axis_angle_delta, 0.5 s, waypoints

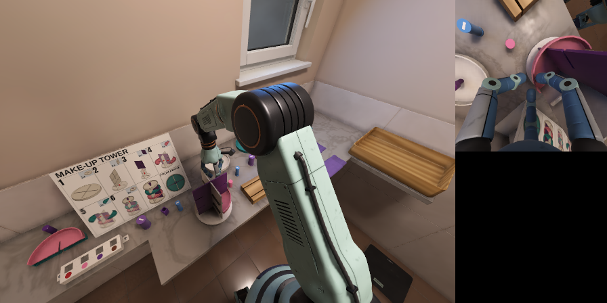R 471 142 130, -24 -8 -97, -64 77 9, 23, tips 0 -18 146, 15 9 146, -20 12 147. Base. Head -14 44. Camera 48 191 685, 70 -17 -70, -24 -97 0

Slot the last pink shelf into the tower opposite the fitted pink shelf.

position: 2.9 -0.1 2.9; rotation: 0.03 0.00 -1.00 47.6; gripper: 2.0; thumb: 0.0 0.1 0.0; index: 0.0 0.0 0.0; middle: 0.4 -0.3 0.0
base: 0.0 0.0 0.0
